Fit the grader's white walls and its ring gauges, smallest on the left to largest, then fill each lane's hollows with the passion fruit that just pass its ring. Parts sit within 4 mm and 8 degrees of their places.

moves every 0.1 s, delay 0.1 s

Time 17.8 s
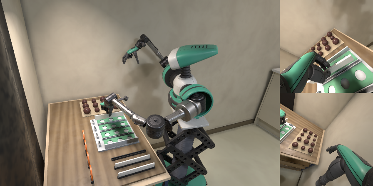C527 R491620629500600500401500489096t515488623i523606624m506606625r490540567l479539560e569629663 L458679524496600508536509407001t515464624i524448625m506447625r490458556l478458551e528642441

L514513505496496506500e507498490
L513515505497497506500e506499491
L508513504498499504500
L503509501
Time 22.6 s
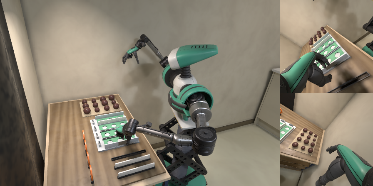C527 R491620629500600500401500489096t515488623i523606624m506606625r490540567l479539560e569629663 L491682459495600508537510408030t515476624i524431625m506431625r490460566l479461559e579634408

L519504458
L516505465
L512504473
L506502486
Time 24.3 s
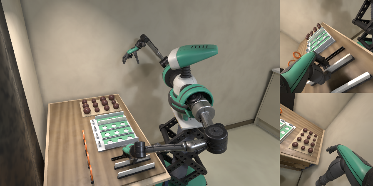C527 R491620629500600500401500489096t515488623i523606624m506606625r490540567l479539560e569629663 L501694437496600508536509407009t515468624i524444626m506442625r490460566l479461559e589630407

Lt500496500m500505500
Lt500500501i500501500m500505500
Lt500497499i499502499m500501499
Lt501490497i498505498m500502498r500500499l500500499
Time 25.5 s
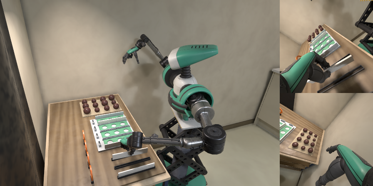C527 R491620629500600500401500489096t515488623i523606624m506606625r490540567l479539560e569629663 L496685445496600508536509407001t515464624i524448625m506447625r490460560l479461554e586631407

L476481543r500499498l500499498e471506503
L476486544e467507505
L476493545e464510508
L475496546r499499499l500499499e464509510
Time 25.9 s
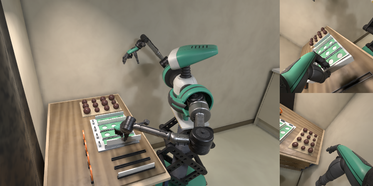C527 R491621629500600500401500489096t515488623i523606624m506606625r490540567l479539560e569629663 L487678462496600508536509407001t515464624i524448626m506447625r491459558l479460552e574634409

L475498546
L476500545
L477501543r500499499l500499499
L478501540
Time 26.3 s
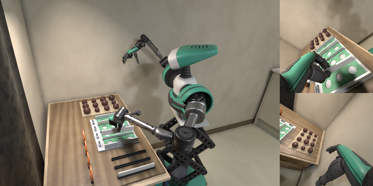C527 R491620629500600500401500489096t515488623i523606624m506606625r490540567l479539560e569629663 L476677484497600508536509407001t515464624i524448626m506447625r490458557l478459551e557638415

L479502539
L480503537e471501520
L483503531
L488502523
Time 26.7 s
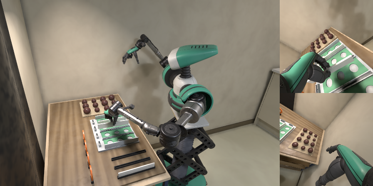C527 R491620629500600500401500489096t515488623i523606624m506606625r490540567l479539560e569629663 L468678499497600508536509407001t515464624i524448626m506447625r490458556l478458551e543641424

L494501513
hold
L500499500
hold
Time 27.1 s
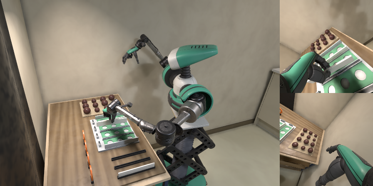C527 R491620629500600500401500489096t515488623i523606624m506606625r490540567l479539560e569629663 L465679506496600508536509407001t515464624i524448626m506447625r490458556l478458551e538641428

hold
hold
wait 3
L507506503498497502500
L514512506496495504500
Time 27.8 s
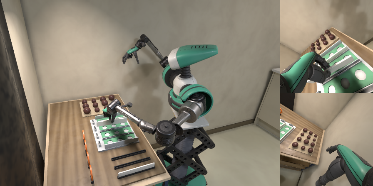C527 R491620629500600500401500489096t515488623i523606624m506606625r490540567l479539560e569629663 L464679505496600508536509407001t515464624i524448626m506447625r490458556l478458551e538641428

L513514506497496504500
L508513503498498503500
L504508501
L501503500500500500500
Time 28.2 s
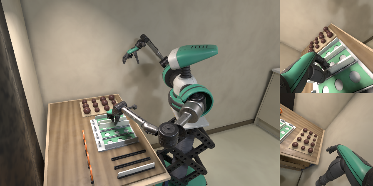C527 R491620629500600500401500489096t515488623i523606624m506606625r490540567l479539560e569629663 L469685507490599503541507409001t515464624i524448626m506447625r490458556l478458551e541642425

L500500500
hold
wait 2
L500501500
L500503500
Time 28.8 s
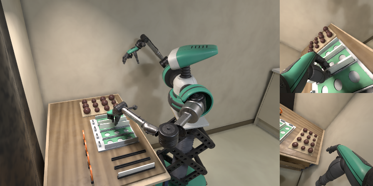C527 R491620629500600500401500489096t515488623i523606624m506606625r490540567l479539560e569629663 L469685507490599504541507409001t515464624i524448625m506447625r490458556l478458551e542642425

L501504500
L501504500
L501504500
L501504500501500498500
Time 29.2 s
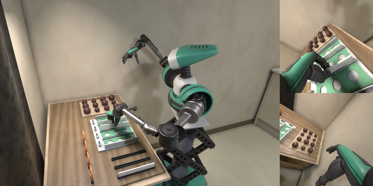C527 R491620629500600500401500489096t515488623i523606624m506606625r490540567l479539560e569629663 L469687507490599503541507409001t515464624i524448626m506447625r490458556l478458551e542643425

L500504500501500497500
L499504500501500497500
L499504500501500497500
L500504500501500498500
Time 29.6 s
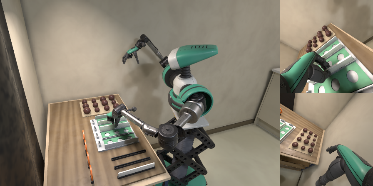C527 R491620629500600500401500489096t515488623i523606624m506606625r490540567l479539560e569629663 L469689507494600505541507409001t515464624i524448626m506447625r490458556l478458551e541644426

L500504500501500498500
L500504500
L500503500
hold
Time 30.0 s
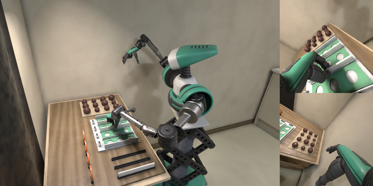C527 R491620629500600500401500489096t515488623i523606624m506606625r490540567l479539560e569629663 L469691507497600506541507409001t515464624i524448626m506447625r490458556l478458551e541645427

hold
L500502500t501492497i499505498m500503498
Lt501500500i500501500m500501500
Lt500501500i500499500m500499500
Lt500501500i500498500m500498500
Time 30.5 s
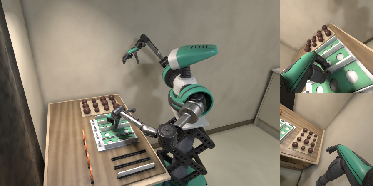C527 R491620629500600500401500489096t515488623i523606624m506606625r490540567l479539560e569629663 L469691508497600506541507409002t514465624i524448626m506447625r490458556l478458551e541645427

Lt500501500i500497500m500497500
L500499500t500499500i499500500m500499500
L501489499t500505500i500494500m500494500r500500501l500500501
L503478495t500510500i500485500m500488500r500500503l500502504
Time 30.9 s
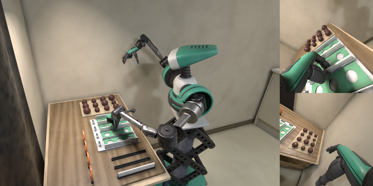C527 R491620629500600500401500489096t515488623i523606624m506606625r490540567l479539560e569629663 L469692507497600506541507409006t514466624i524446626m506444625r490458556l478458551e541645427

L508476481t500511500m500487500r500501504l500501503e513488487
L515481467t501506500r500502507l500501504e524487480
L519488458501501500500
L521494454r500500503l501502504
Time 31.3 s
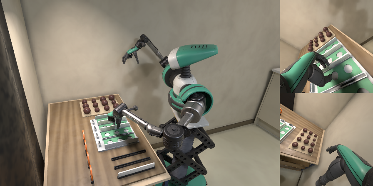C527 R491620629500600500401500489096t515488623i523606624m506606625r490540567l479539560e569629663 L474682498496600506541507409030t515476624i524431626m506431625r490459562l478460555e547641421

L522498452r500500502
L521499453500501499500r500500502l501501503
L521500453500502499500
L521500453500502500500
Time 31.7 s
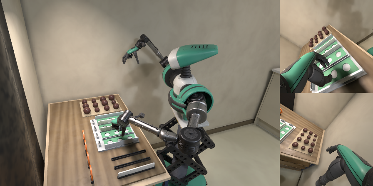C527 R491620629500600500401500489096t515488623i523606624m506606625r490540567l479539560e569629663 L481681479496600507540508409030t515476624i524431626m506431625r490460565l479461558e563638412

L522500453
L522500453
L521501452500501499500
L521500453
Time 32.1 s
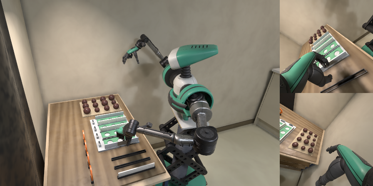C527 R491620629500600500401500489096t515488623i523606624m506606625r490540567l479539560e569629663 L492681456496600507538508408030t515476624i524431626m506431625r490460566l479461559e578634408

L521501453501501500500
L521501453
L520502456500501500500
L518503460
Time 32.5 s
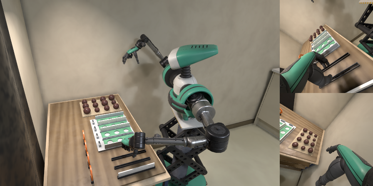C527 R491620629500600500401500489096t515488623i523606624m506606625r490540567l479539560e569629663 L500682436495600508537509407030t515476624i524431626m506431625r490460566l479461559e589629407

L515505467
L512505475
L506503486
L502500496
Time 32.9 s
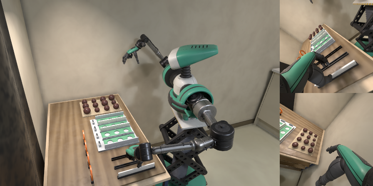C527 R491620629500600500401500489096t515488623i523606624m506606625r490540567l479539560e569629663 L506684423496600508536509407030t515476624i524431626m506431625r490460566l479461559e594626407

hold
hold
hold
L500511500500501500500t500496500i500506499m500504500
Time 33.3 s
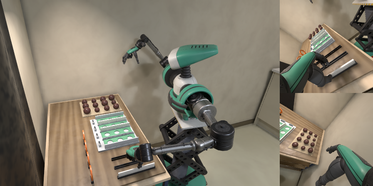C527 R491620629500600500401500489096t515488623i523606624m506606625r490540567l479539560e569629663 L506683423496600508536509407030t515476624i524431626m506431625r490460566l479461559e594626407

L500522501
L500525501t500496500i500506500m500504500
L500520500t500496500i500504500m500504500
L501512500i500504500m500504500
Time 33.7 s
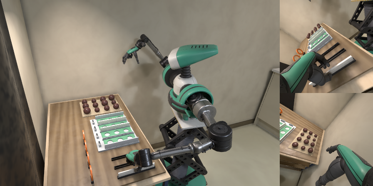C527 R491620629500600500401500489096t515488623i523606624m506606625r490540567l479539560e569629663 L506692423496600508535509407021t515472624i524437625m506435625r490460566l479461559e593627407

Lt500497500i500505500m500504500
Lt500496500i500504500m500504500
Li500505500m500504500
Lt499496500i500505500m500504500
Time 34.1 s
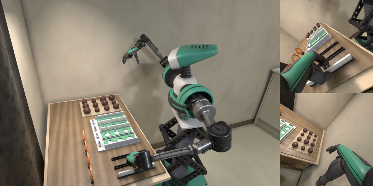C527 R491620629500600500401500489096t515488623i523606624m506606625r490540567l479539560e569629663 L506694423496600508535509407012t516468624i524442625m506440625r490460566l479461559e592628407

Lt499496500i500505500m500504500
Lt500496500i500505500m500504500
Lt500500501i500503500m500504500
Lt500501500i500500499m500505500
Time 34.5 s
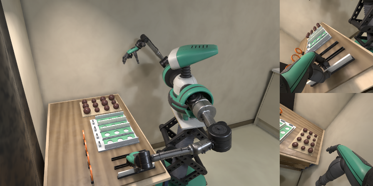C527 R491620629500600500401500489096t515488623i523606624m506606625r490540567l479539560e569629663 L506694423496600508535509407004t515465625i524447626m506445625r490460566l479461559e592628407

Lt500497499i499503499m501500500
Lt501489497i499505499m500502499r500500499l500500499
Lt502483495i498508498m499504497r500500497l501500497
Lt502481493i497510496m499507496
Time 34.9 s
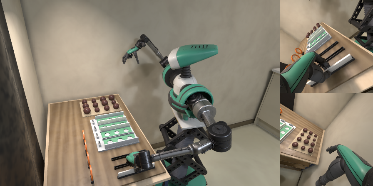C527 R491620629500600500401500489096t515488623i523606624m506606625r490540567l479539560e569629663 L506694423496600508535509407002t515464624i524447626m507446625r490460565l479461559e592628407

Lt502483494r500500497l501499497
L500498500t502482494i497511496m500508497r500500497l501500497
L499491502m499508496l500500498
L496482506r500500497l500500498
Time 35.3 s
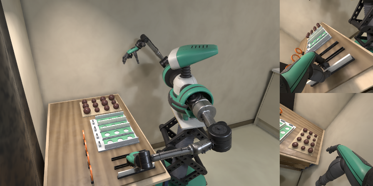C527 R491620629500600500401500489096t515488623i523606624m506606625r490540567l479539560e569629663 L506694423496600508535509407001t515463624i523447626m506447625r490460562l479461555e592628407

L489477518
L483476532r500499497l500499498
L478476540
L475477544
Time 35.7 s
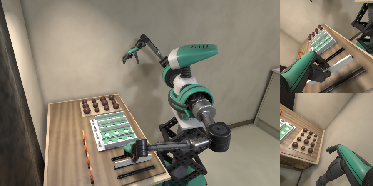C527 R491620629500600500401500489096t515488623i523606624m506606625r490540567l479539560e569629663 L501684433496600508535509407001t515463625i523448626m506447625r490459558l479460553e591628407

L474483546m500507496r499499498l500499499
L473489548e469510502
L473494549e466508504
L473497549r500498499l500499499e465508506
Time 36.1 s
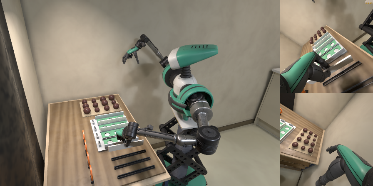C527 R491620629500600500401500489096t515488623i523606624m506606625r490540567l479539560e569629663 L492678450496600508535509407001t515463625i523448626m506447625r490458556l478459551e580633407

L474501548
L475502546
L477503542
L478503539
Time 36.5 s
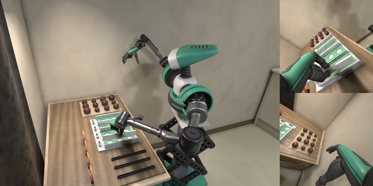C527 R491620629500600500401500489096t515488623i523606624m506606625r490540567l479539560e569629663 L480678471497600508535509407001t515463625i523448626m506447625r490457556l478458551e564637411

L482503534
L486502526
L492501514
hold
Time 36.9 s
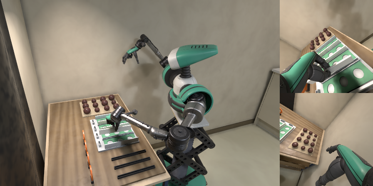C527 R491620629500600500401500489096t515488623i523606624m506606625r490540567l479539560e569629663 L473679486497600508535509407001t515463625i523448626m506447625r490457556l478458551e552640418

hold
L501500500
hold
hold
L500499500
